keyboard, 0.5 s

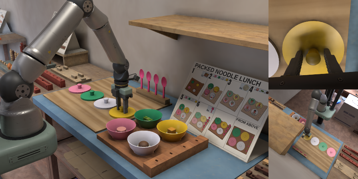R -69 618 1343, 0 100 0, 63 0 -78, 44. Base. Camera 650, -1 36 93, 100 2 0

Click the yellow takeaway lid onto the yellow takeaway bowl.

> x44
